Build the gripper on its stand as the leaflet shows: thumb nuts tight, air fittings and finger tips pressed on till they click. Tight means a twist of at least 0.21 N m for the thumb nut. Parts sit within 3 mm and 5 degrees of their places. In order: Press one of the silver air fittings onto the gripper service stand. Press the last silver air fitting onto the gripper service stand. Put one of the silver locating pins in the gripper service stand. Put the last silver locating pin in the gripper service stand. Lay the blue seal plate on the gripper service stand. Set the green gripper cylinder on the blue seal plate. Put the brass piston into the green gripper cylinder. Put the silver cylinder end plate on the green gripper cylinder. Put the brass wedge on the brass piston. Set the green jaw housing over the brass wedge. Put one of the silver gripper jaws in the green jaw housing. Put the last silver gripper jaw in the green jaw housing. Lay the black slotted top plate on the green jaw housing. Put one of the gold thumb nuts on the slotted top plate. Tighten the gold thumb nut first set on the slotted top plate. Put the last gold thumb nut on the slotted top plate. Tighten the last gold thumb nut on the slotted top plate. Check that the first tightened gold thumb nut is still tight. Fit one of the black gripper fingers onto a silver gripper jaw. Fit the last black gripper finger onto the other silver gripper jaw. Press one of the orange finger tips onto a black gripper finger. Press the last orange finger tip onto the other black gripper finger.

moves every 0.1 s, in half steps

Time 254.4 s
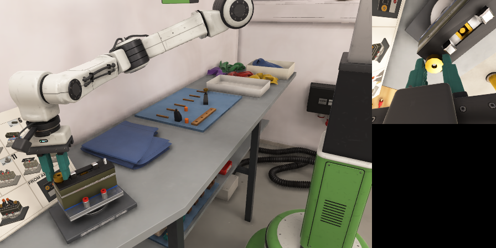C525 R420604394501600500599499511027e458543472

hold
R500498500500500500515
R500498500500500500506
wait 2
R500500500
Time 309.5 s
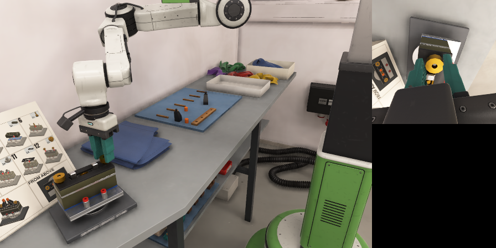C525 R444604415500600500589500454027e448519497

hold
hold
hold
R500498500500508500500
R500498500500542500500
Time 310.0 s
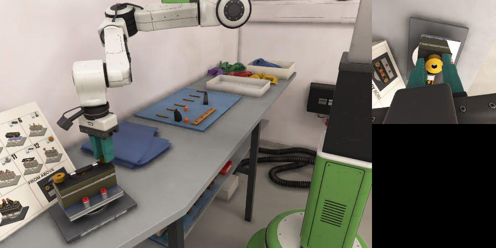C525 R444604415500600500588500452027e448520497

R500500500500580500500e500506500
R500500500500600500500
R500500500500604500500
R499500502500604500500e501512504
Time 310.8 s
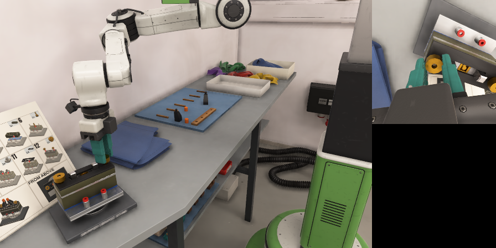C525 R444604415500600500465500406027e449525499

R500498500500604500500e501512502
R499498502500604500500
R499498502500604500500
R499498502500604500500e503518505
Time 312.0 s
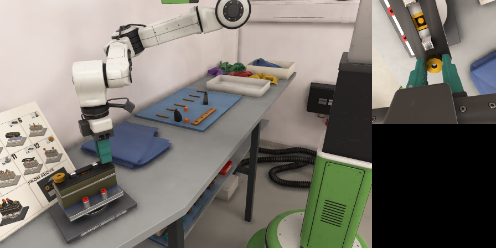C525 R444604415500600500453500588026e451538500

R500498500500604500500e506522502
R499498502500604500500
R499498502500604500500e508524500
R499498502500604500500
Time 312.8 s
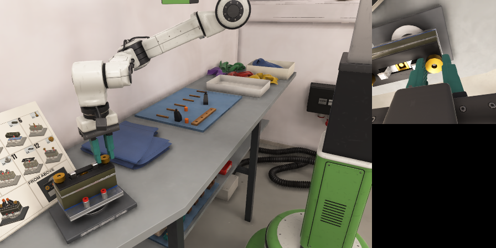C525 R444604415500600500586500552026e455549500

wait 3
R499498502500500500515
R499498502500500500507
hold
hold
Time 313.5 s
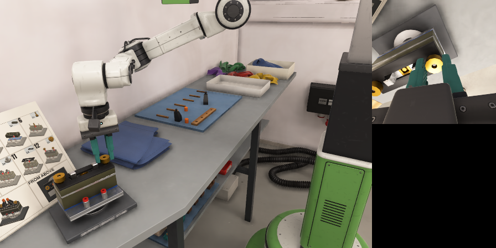C525 R444604415500600499590500543026e455550500

hold
hold
R502500499502478501500
R502500499500436500500
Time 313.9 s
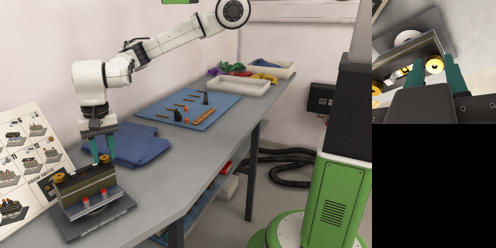C525 R443604415500600500588500548033e455549500

R500498500500406500500e489470501
R499498502500398500500
R500498500500398500500e488466499
R502500501500396500500
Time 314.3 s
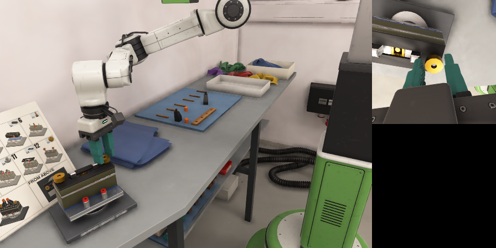C525 R444604415500600500534500594033e453543501

R500498500500396500500e491472502
R500498500500396500500
R500500500500396500500e492472498
R501500498500396500500
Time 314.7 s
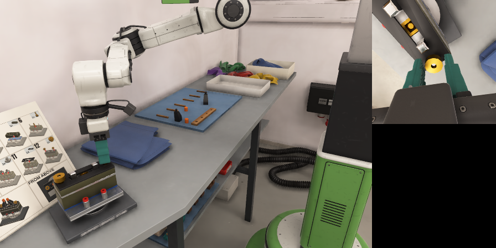C525 R443604415500600500459500591033e451538501

R500498500500396500500
R500498500500396500500e494476498
R502500501500398500500
R502500501500398500500e495476496
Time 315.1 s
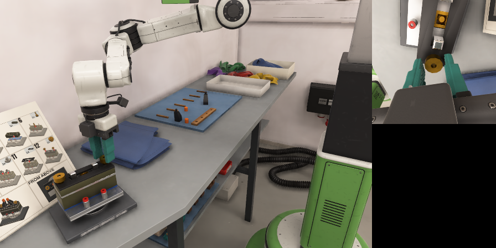C525 R443604415500600500407500538033e450533500

R500498500500396500500
R500498500500396500500
R502500501501396498500e497482495
R500500500500396500500
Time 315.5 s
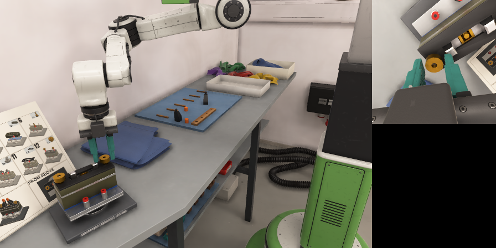C525 R444604415500600500407500463033e449529500

R500498500500396500500e497480495
R502498501500396500500
R500498500500396500500e497478495
R500500500500396500500
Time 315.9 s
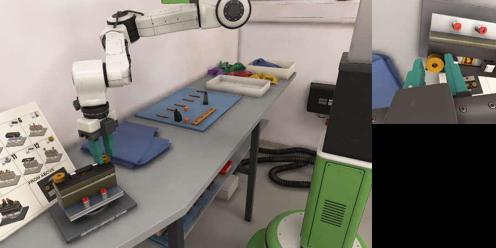C525 R444603415500600500459500409033e449525499

R500500500500398500500
R500498500498398499500e499486498
R500498500498396499500
R500500500500396500500e499486496
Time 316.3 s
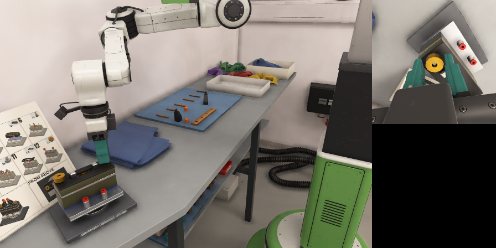C525 R443603415500600500534500406033e448522498

R500500500500396500500
R500498500500396500500e499486496
R500498500500420500500
R500500500500460500500
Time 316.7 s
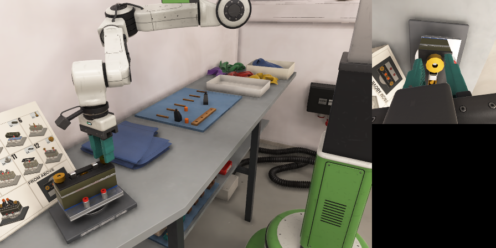C525 R443603415500600500587500450033e448519497

R502500501
hold
R500500500500500500467
R500500500
hold
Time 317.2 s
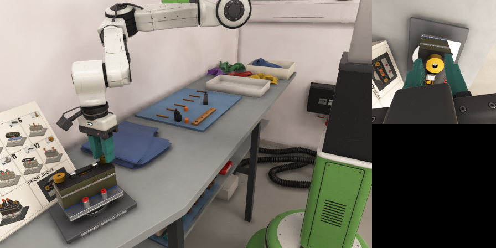C525 R443604415500600500589500454033e448520497

hold
hold
hold
R500498500500524500500
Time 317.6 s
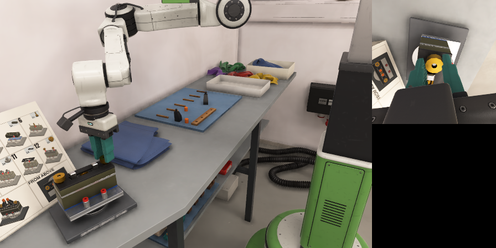C525 R444604415500600500588500453027e448520497

R500500500500564500500e500504500
R500500500500594500500
R500500500500602500500e500506506
R500500500500604500500
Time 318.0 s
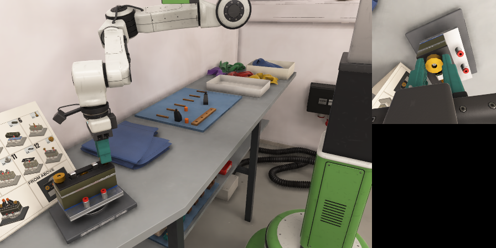C525 R444604415501600500540500408027e448521498

R500500500500604500500
R500500500500604500500e501516502
R499500502500604500500
R499500502502604501500e501512502
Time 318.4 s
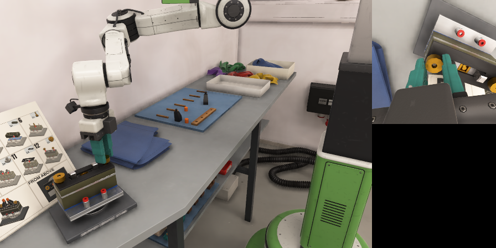C525 R444604415501600500465500406027e449524499

R499498502502604501500
R500498500502604501500e502514501
R499498502500604500500
R499498502500604500500e502514501
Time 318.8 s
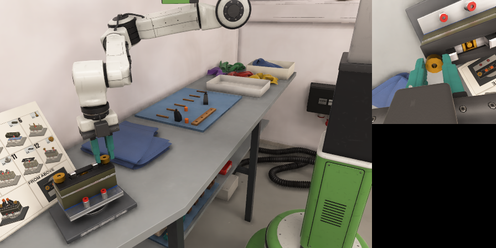C525 R444604415500600499410500457027e449528499

R499498502500604500500
R499500502502602501500
R499498502502602499500e502514499
R499498502500604500500
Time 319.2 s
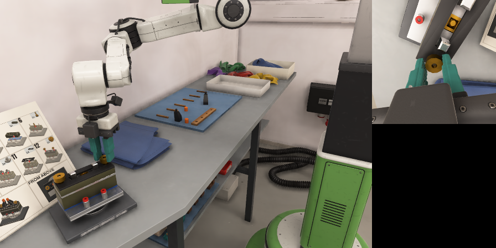C525 R444604415500600500405500531027e450532500

R499498502500604500500
R499498502500604500500e504522499
R499500502500604500500
R499498502500604500500e505520504
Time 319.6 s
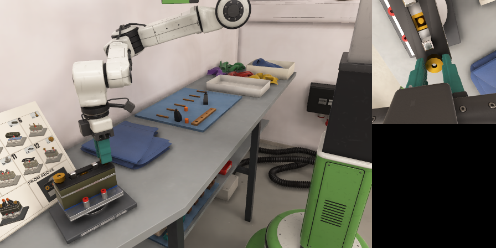C525 R444604415500600500453500588027e451537501

R499498502500604500500
R500498500500604500500e506522500
R500498500500604500500
R500498500500604500500e508526500
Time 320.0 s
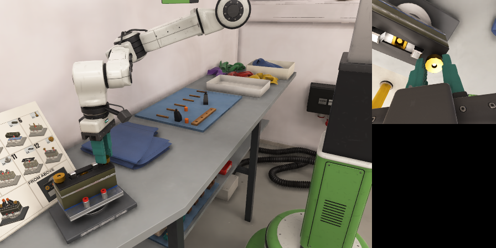C525 R444604415500600500527500596027e452542501

R499498502500604500500
R499498502500604500500e509526498
R500498500500604500500
R500498500500582500500
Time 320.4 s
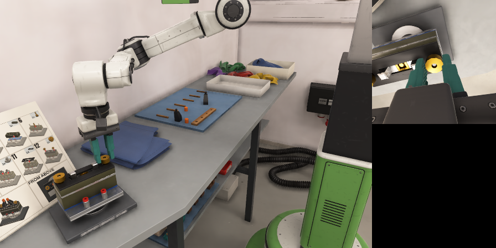C525 R444604415500600500586500552027e455548500

R500498500500540500500
hold
hold
R500498500500500500515
R500498500500500500506
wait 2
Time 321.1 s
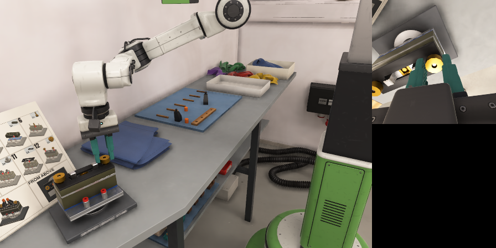C525 R444604415500600500590500543027e455550500

hold
hold
R502500501500494500500e497492503
R500500500500458500500e493482502
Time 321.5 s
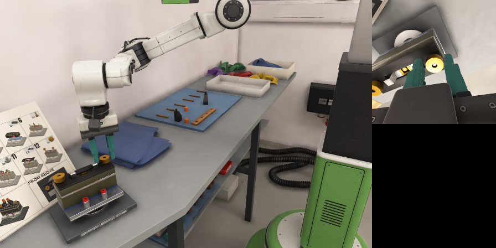C525 R444604415500600500590500544033e455549500

R500498500500418500500
R502498501501398498500e489470503
R502498501500394500500
R500498500500394500500e489468501
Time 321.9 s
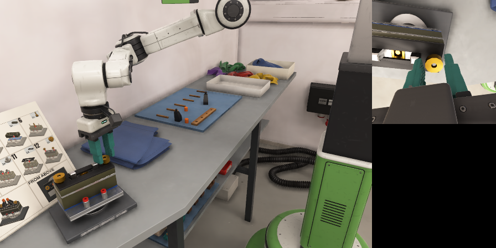C525 R444604415500600500542500591033e453544501

R500500500500394500500
R500500500500396500500e492472500
R500500500500396500500
R500498500500394500500e492472498
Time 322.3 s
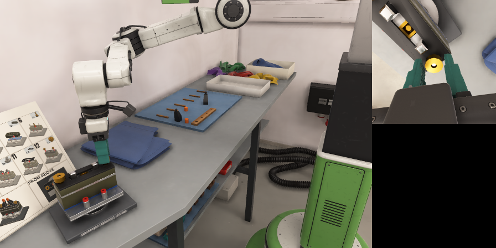C525 R443604415500600500466500594033e451538501

R502500501501394498500
R500498500500394500500
R500498500500396500500e495474496
R500498500500396500500
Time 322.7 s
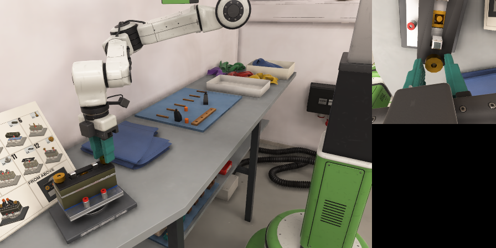C525 R443604415500600500410500543033e450533500

R500498500500394500500
R502500501500394500500e496478499
R502500501500394500500
R501498498500394500500
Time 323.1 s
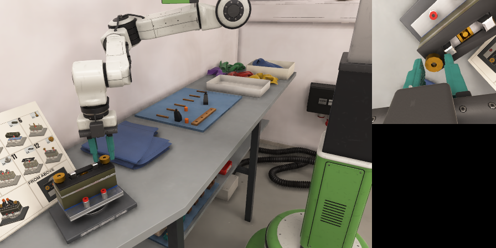C525 R444604415500600500406500467033e449528499

R500500500500396500500e497482495
R500500500500396500500
R500498500500394500500e498482499
R500498500500394500500
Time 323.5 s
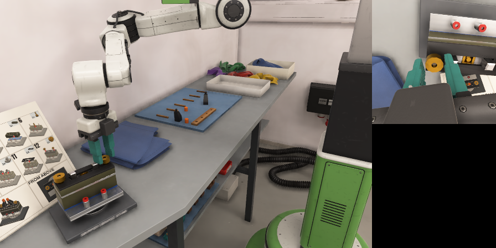C525 R443604415500600500456500410033e449525499

R502500501500396500500e499484498
R502500501500396500500
R500498500498394499500e498480499
R500500500500394500500
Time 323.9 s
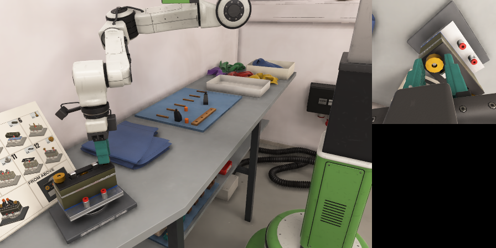C525 R444604415500600500531500405033e448522498

R500498500500394500500
R500498500500394500500e499486496
R500498500500402500500
R500500500500438500500
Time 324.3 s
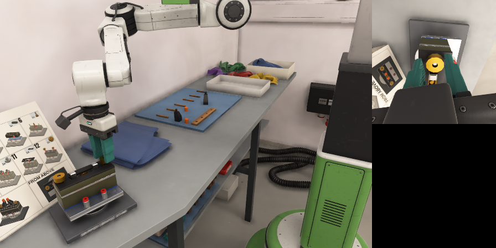C525 R443603415500600500588500453033e448519497

R500500500
hold
R502498501500500500467
hold
hold
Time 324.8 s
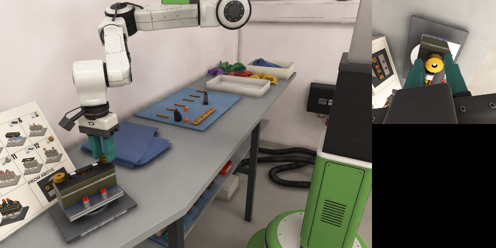C525 R444603415500600500593500462033e448519497

R500500500
hold
hold
R498500499500508500500
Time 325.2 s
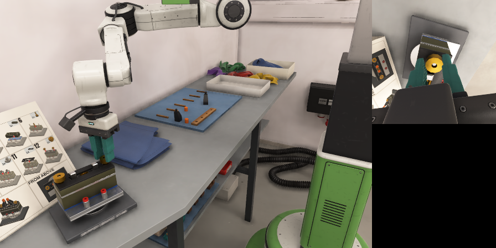C525 R444603415500600500592500462027e448519497

R498500499500544500500
R498500499500582500500e501506504
R498500499500600500500
R498500499500606500500e501512504
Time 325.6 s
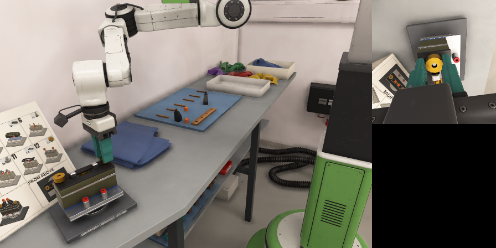C525 R444603415500600500564500423027e448520497

R498500499500606500500
R498500499499606502500e501512504
R498500501499606502500
R498500501500606500500e501512504
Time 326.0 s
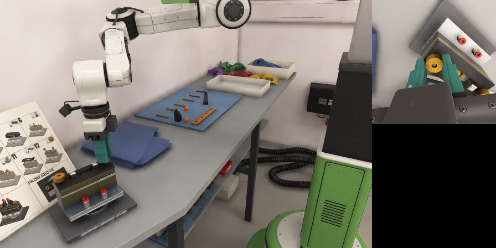C525 R444603415500600500492500400027e449523498

R498500501500606500500
R498500501500606500500e501514502
R498500501502606501500
R498500501502606501500
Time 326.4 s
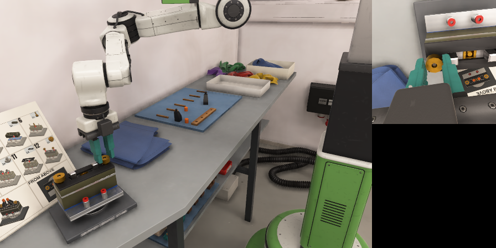C525 R444604415500600500425500434027e449527499

R499500502502606501500e503516505
R499500502500608500500
R499500502500608500500e503516505
R499500502500598500500
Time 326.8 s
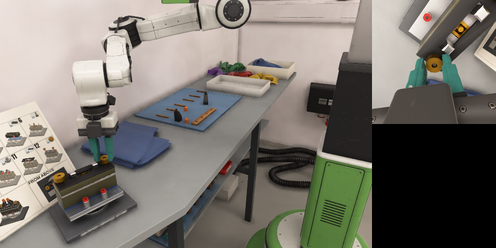C525 R444604415500600499400500507027e450530500

R499500502502562501500
hold
R499500502500504500500
hold
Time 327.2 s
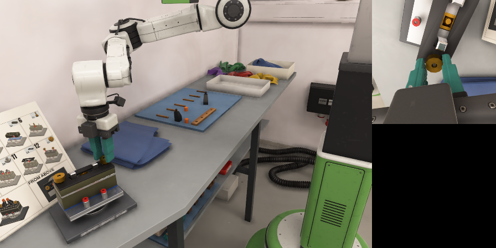C525 R444604415500600500406500533027e450532500

R499500502500500500514
R499500502501500498506
hold
hold
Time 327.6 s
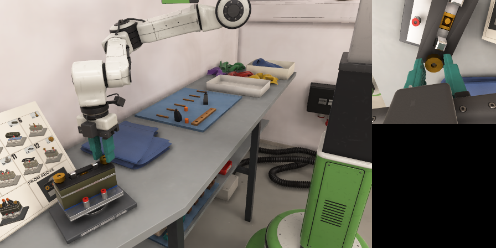C525 R443604415500600500406501534036e450532500

R502500501500506500500
R502500501500536500500
R500500500500562500500e502510501
R500502500500548500500
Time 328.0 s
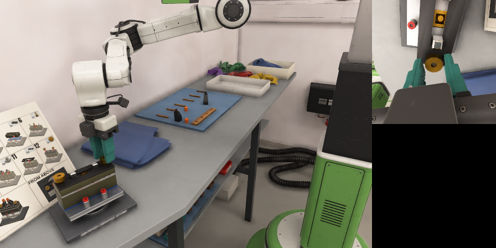C525 R444604415501600500417501555033e450534500

R500506500
R500508500
R500508500
hold
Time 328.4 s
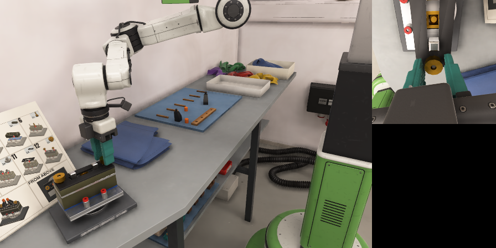C525 R443605415500600500421500562033e451535500

hold
R500500500500500500467
hold
hold
hold
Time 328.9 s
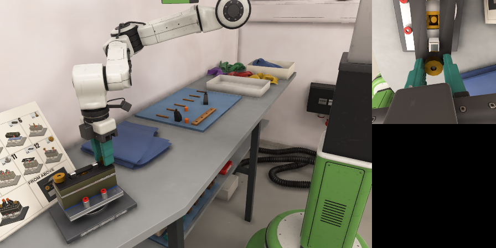C525 R444606415501600500421501561027e451535500

hold
hold
R500500500502502501500
R500500500502508501500
R500500500500514500500
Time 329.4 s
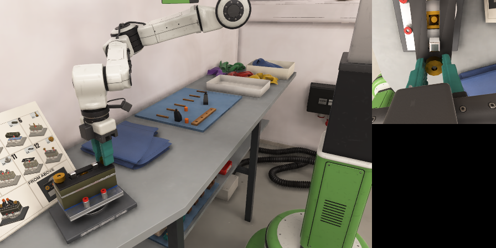C525 R444606415501600500423500563026e451535500

hold
R499500502500504500500
hold
hold
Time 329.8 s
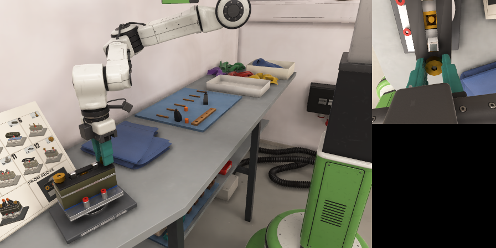C525 R444606415501600500426501567026e451536500

R500500500500514500500
R500500500500524500500
R499500502499518502500
hold
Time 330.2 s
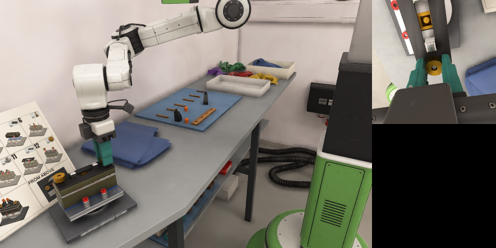C525 R444606415500600500434500575026e451537500

R499500502500502500500
hold
hold
R500500500502514501500e499494498
R500500500502526501500
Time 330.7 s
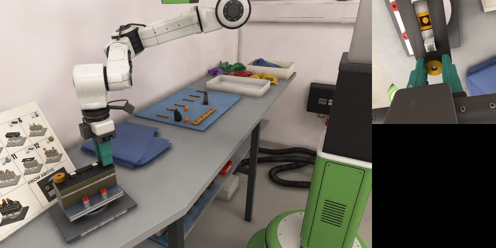C525 R444606415500600500437500578026e451537500

R499500502500520500500
hold
hold
R500500500500514500500
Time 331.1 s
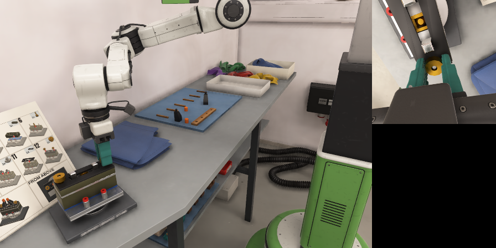C525 R444606415500600500444500583026e451537500

R500500500500524500500
R500500500500520500500
hold
hold
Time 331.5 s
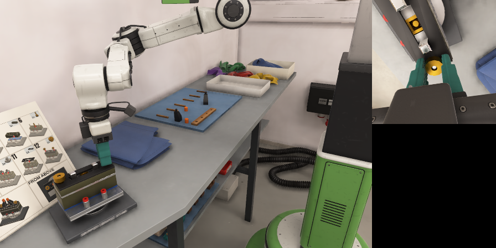C525 R444606415500600500455500589026e451538500

R499500502500514500500
R499500502500526500500
R499500502500520500500
hold
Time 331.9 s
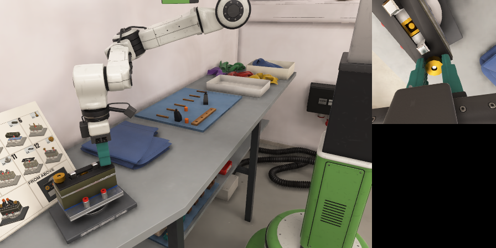C525 R444606415500600500465500594026e452539501

hold
R500500500500512500500
R500500500500522500500e499498496
R500500500500518500500
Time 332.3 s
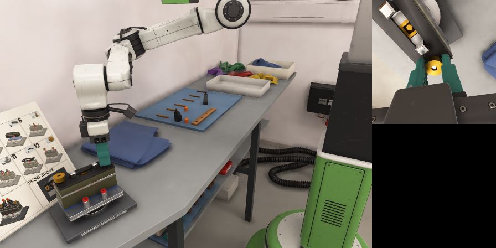C525 R444606415500600500473500596026e452539501

hold
hold
R499500502500512500500
R499500502500520500500
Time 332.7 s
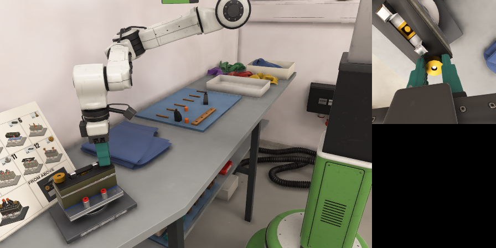C525 R444606415500600500478500598026e452539501

R499500502500516500500
hold
hold
R500498500502502501515
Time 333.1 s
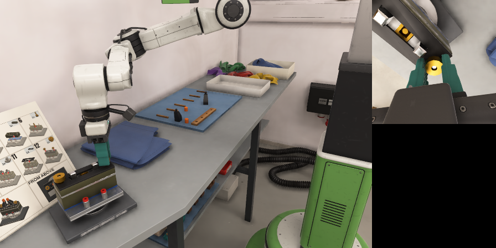C525 R444606415500600499484501599026e452540501

R500498500502502501507
hold
hold
hold
